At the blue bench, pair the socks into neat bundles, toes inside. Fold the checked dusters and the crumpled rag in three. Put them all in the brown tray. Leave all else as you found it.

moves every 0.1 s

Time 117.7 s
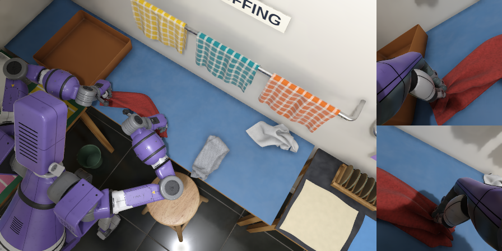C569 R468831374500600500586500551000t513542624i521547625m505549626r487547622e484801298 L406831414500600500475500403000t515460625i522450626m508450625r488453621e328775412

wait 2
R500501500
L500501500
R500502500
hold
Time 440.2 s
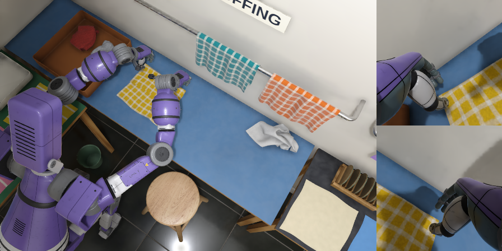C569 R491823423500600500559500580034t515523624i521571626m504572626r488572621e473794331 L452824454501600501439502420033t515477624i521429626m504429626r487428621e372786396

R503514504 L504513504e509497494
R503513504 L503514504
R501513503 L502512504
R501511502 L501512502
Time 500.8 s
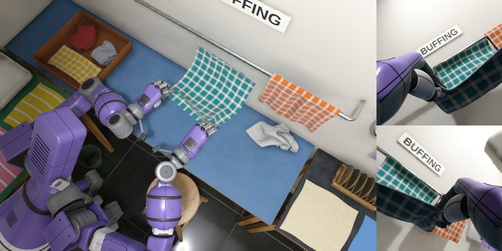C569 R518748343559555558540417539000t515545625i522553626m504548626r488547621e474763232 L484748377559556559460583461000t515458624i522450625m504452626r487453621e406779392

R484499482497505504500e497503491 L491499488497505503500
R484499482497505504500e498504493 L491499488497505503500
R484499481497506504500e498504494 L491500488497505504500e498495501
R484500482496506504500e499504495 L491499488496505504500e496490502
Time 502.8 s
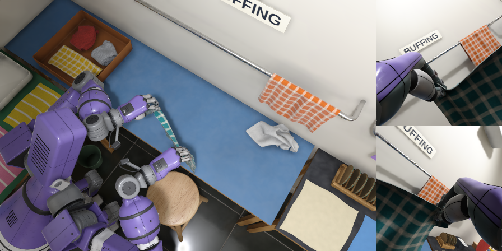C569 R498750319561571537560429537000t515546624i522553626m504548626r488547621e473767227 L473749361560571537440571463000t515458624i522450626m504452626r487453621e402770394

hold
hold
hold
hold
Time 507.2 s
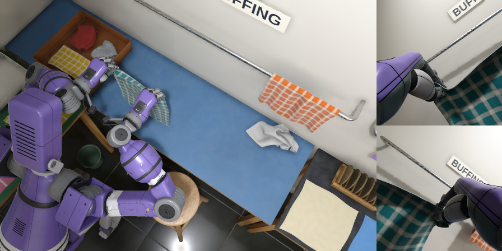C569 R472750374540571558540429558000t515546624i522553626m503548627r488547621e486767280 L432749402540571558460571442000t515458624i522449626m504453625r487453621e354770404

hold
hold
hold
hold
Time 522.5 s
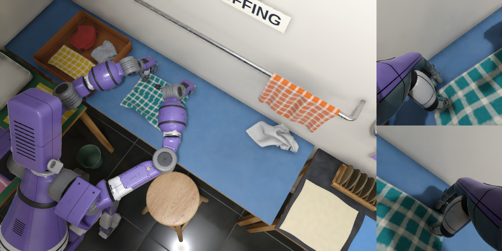C569 R497834418500600500557500582033t515523624i521571626m504571626r487572622e479790322 L456834445500600500443500418033t515477624i521428625m504429625r487429621e374794394

R500504499t500504501i500494500m500494500r500495500 L499504499t500496500i500505500m500505500r500505500
R499504498t500504500i500494500m500494500r500495500 L498504498t500495500i500505500m500505500
R499504497t501506500i500494500m500494500r500495500 L498504498t500495500i500505500m500505500r500505500
R499504497500500500500t501506500i500494500m500494500r500495500 L498504498t500496500i500505500m500505500r500505500
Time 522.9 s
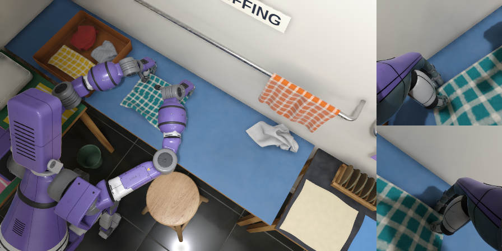C569 R497833417500600500557500582021t515527625i521563626m504563626r487566622e479790322 L455834444500600500443500418022t515472624i521435625m504435626r487435621e372794395

R498504498i500494500m500494500r500495500 L498503498t500496500i500505500m500505500r500505500
R498504498t500505500i500493500m500494500r500495500 L498504498t500496500i500505500m500506500r500505500
R498504498t500506500i500493500m500494500r500495500 L498504498t500497500i500505500m500506500r500505500
R498504497t500506499i500493499m500494499r500495500 L498504498t500496500i500505500m500506500r500505500
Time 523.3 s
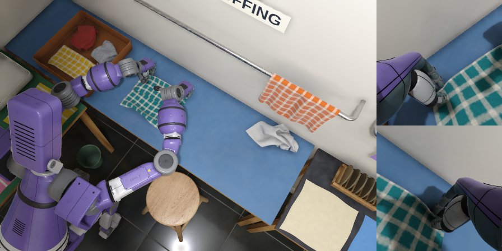C569 R496833416500600500557500582008t514533625i521555626m504556626r487559622e480790320 L454834443500600500443500418010t515466624i521440626m504442626r487441622e371795396

R498504497t500506499i500493499m500494499r500495500 L498503498i500506500m500506500r500505500
R499505497t501506499i500494499m500494499r500495500 L498504498t500497501i500506500m500506500r500505500
R499504497t501505500i500494499m500494500r500495500 L498504498t500497500i500507499m500506499r500505500
R498504497t500505500m500494500r500495500 L498504497t500496500i500507499m500506499r500505500
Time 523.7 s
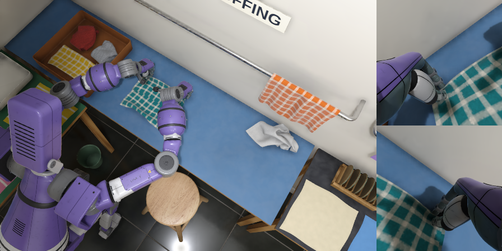C569 R495833415500600501557499582001t515536625i522552626m504552626r487554622e481790319 L454834442500600500443500418001t515463624i521446626m504447626r487446622e369796397

R499505498t501509497i499493497m501497498r500493500 Lt500495500i500507499m500506499r500505500
Rt503525490i498485493m501492495 Lr500505500
Rt505537482i496477489m502488493 Lt500492498i499507498m500504498
Rt505539480i495476488m501486493 Lt502477491i498516494m501509496
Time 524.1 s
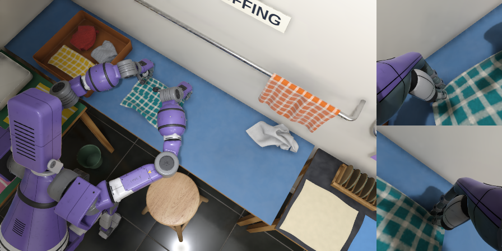C569 R495833415500600501557499582000t516537625i524549625m508551626r487547622e481790319 L454833442500600501443501418000t515462625i521447626m504450626r487452622e369796397

Ri493479490 Lt504465482i497523489m501513493
Ri495477488 Lt505460478i497526487m501514492
Rt505538479
R501502499500500500500 L499502500
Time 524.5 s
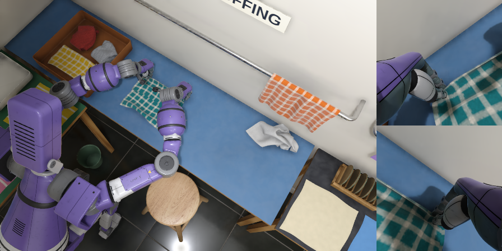C569 R495833415500600501557499582000t515538625i522549625m506551626r487547622e481790319 L454833442500600501443501418000t516461625i522448626m506450626r487453622e369796397

R501497498501500499500 L499498500501500500500
R500491498502500498500 L499491500503500499500
R500485499503500497500 L499485499504500498500
R499482499504500497500 L499481499504500497500
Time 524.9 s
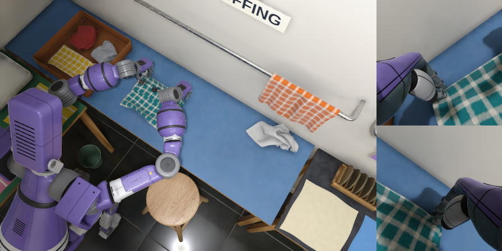C569 R495829414503600504557495582000t515538625i522549625m506551626r487547622e482789317 L453829442502600504443505418000t516461625i522448626m506450626r487453622e367796399

R498482497504500497500 L498482498504500497500
R497482496504500497500 L497482496504500497500
R496482494504500498500 L496482495504500498500
R496483493504500498500 L496483494504500498500
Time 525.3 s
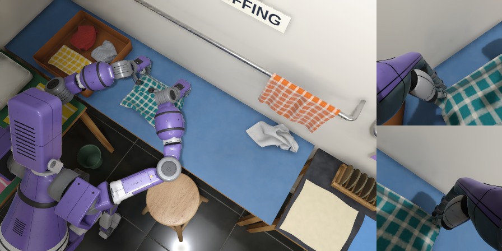C569 R493821413507599510556488582000t515538625i522549625m506551626r487547622e483787313 L452822440506599510444512418000t516461625i522448626m506450626r487453622e363795401

R496486493503500498500 L495485494503500498500
R496488494502500498500 L495488495502500498500
R496490495502500499500 L496490496502500498500
R498494496502500499500 L498494497
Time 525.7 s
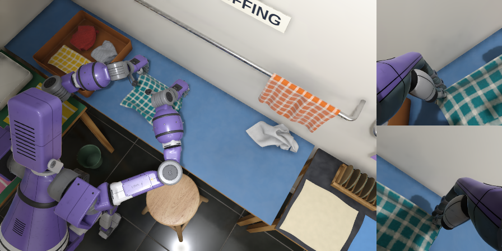C569 R492817410509599513556484581000t515538625i522549625m506551626r487547622e485786310 L451817439509599514444516419000t516461625i521448626m506451626r487453622e360794402

hold
hold
hold
R498494498501500500500 L499494497501500499500
R497486495502500499500 L497486494503500498500
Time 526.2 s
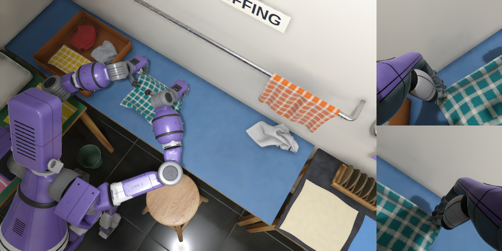C569 R492817410510598514556483581000t515538625i522549625m506551626r487547622e485786309 L451817438509599514444517419000t516461625i521448626m506451626r487453622e360794403

R495477492504500497500e503490490 L495478492504500497500e492491505
R493474490505500496500 L493473491505500497500
R492472490505500496500 L492472490505500497500
R492471491505500497500 L492471490506500496500
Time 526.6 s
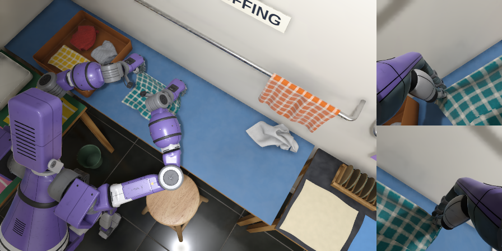C569 R490807407514597520555475580000t515538625i521549625m506551626r487547622e486782305 L449807435513597520445524420000t516461625i521448626m506451626r487453622e356791405

R491471491505500497500 L492472491506500496500
R490472491505499497500 L491472491505501496500
R490472491505499497500 L490472492504501497500
R489472493504499497500e500488495 L489472493504500498500
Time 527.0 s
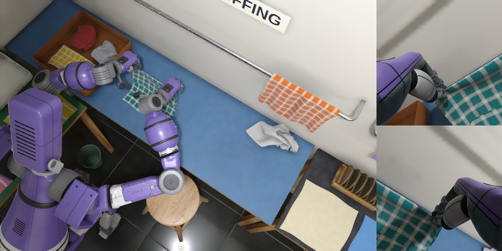C569 R486794403519594528553466578000t515538625i521549625m506551626r487547622e487780301 L445794431520594528446534423000t516461625i521448626m506451626r487453622e353788406

R487472495503499497500 L488471494504500498500
R485471496503499498500 L485470496504500498500e489485503
R483472498503499498500 L483472498503500498500e488486503
R482470499504499498500 L482472499503500498500e487487503
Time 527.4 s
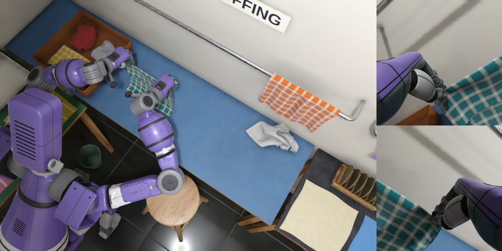C569 R480782401522592533551460577000t515538625i521549625m506551626r487547622e486774302 L439782430523592533448540425000t516461625i521448626m506452626r487453622e349782407

R480473500503499498500 L481474500503500498500e486490503
R480475501503499498500 L480475502504500497500e484490503
R480478503503499497500 L480478502503500498500
R481482503503499498500 L480481503503500498500
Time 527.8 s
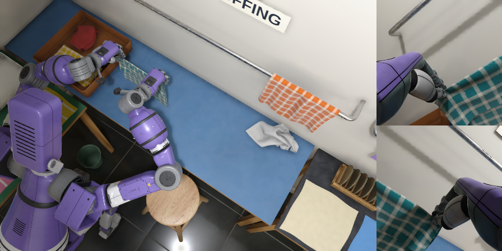C569 R472771402524589538548455575000t515538625i521549625m506551626r487547622e484770305 L431771430526589538449546427000t516461625i521448626m506452626r487453622e342778408

R480484505503499498500 L480483505
R479485507502499499500 L479485507502500499500
R476485510502498499500 L476485510
R475485512 L475486512501500499500
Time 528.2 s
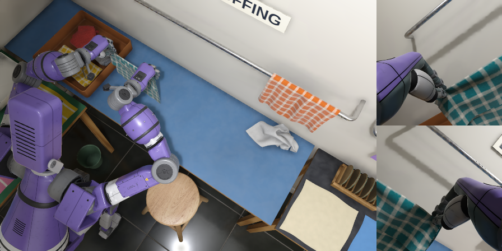C569 R463765405525588541546452575000t515538625i521549625m506551626r487547622e481766311 L422765433527587540450548428000t516461625i521448626m506452626r487453622e335777409

R474487514502499499500 L474487514501500499500
R473488515502499499500e486487520 L473488515502500499500
R472489515502498499500e484487521 L471489516
R471490516e484488520 L471490516501500499500
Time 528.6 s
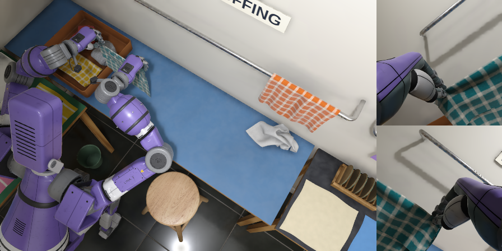C569 R453760410525586543544450574000t515538625i521549625m506551626r487547622e476761320 L413760438528586542451550429000t516461625i521448626m506452625r487453622e326777410

R472493516501498499500 L472492516502500499500
R474495515502499499500 L473495515502500499500e475502498
R483497509 L483497510
hold
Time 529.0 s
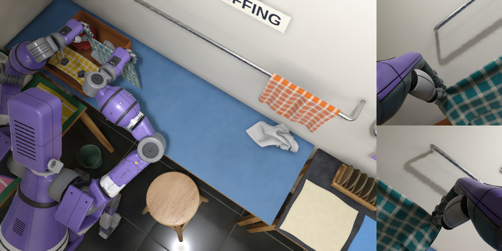C569 R442757417526585545542448574000t515538625i521549625m506551626r487547622e470758327 L401757445530585544451553430000t516461625i521448626m506452625r487453622e317778409

L500501500
hold
R499500500
R491499504500499500500 L491499505
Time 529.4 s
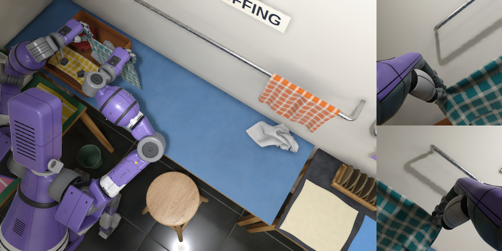C569 R442757417526585546543448574000t515538625i521549625m506551626r487547622e470758328 L401757445530585543451553430000t516461625i521448626m506452625r487453622e317778409

R481499510 L481499510
R473499514500499499500 L473499514
R471499515500499499500 L471499515
R472499515 L472499515
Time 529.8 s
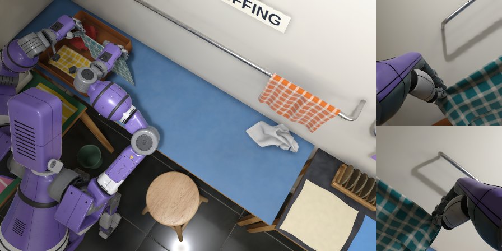C569 R432757422526585546541448575000t515538625i521549625m506551626r487547622e463756334 L391757450530585543451553430000t516461625i521448626m506452625r487453622e310780408

R472499515501499500500e479492515 L472499515
R472499515501498500500 L472499515
R472499515 L471499515e478502493
R472499514500499500500 L472500515
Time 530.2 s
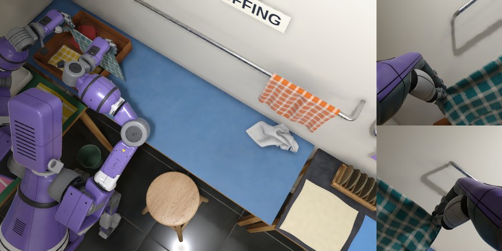C569 R421756428525585547540447575000t515538625i521549625m506551626r487547622e454754341 L380756456530585543451553430000t516461625i521448626m506452625r487453622e302781406

R471500514500499500500 L471500515
R472500513 L472500514
R472500513500499500500 L472499513
R472500511500498500500 L472499511
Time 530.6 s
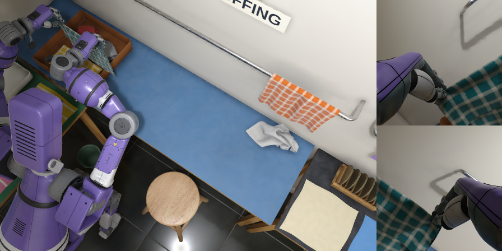C569 R411756433524585547539447575000t515538625i521549625m506551626r487547622e444753347 L370756461530585543451552430000t516461625i521448626m506452625r487453622e295782403

R472500510e476496509 L471500510
R471500510e474490505 L470501511
R469501510500499500500e472485502 L469501510
R467502510499498500500e470485501 L467502510499499500500
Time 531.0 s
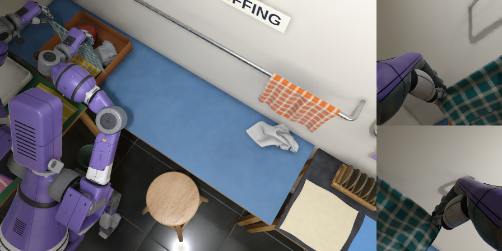C569 R397757438523585547538448576000t515538625i521549625m506551626r487547622e433749350 L356756466530585543451553430000t516461625i521448626m506452625r487453622e288783400

R466504509499498501500e469491503 L466504509
R467506507499498501500 L467507507499500501500
R469508503 L468508504499500501500
R473508497499499501500 L473508498498500501500
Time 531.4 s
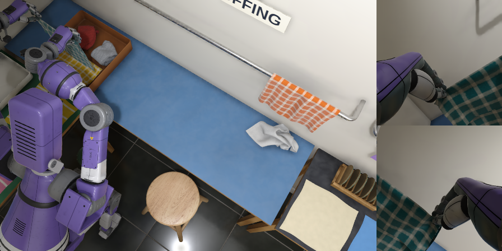C569 R383759441522586546536450578000t515538625i521549625m506551626r487547622e421747352 L342759469529586542451551429000t516461625i521448626m506452625r487453622e281784396

R478509492498499501500 L478509492498500501500
R482511488497499501500 L482511487498500502500
R484513486497499501500 L484513486497500502500
R488512486497500501500 L488512487497500502500
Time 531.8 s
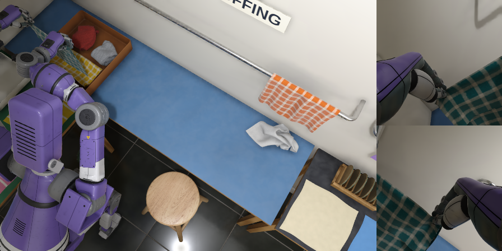C569 R375763437520588543536453580000t515538625i521549625m506551626r487547622e417748353 L334763465527588540450548428000t516461625i521448626m506452625r487453622e273785389

R492510489498500501500 L492510489498500502500
R496507493 L495507493498500501500
R499503497499500501500
hold
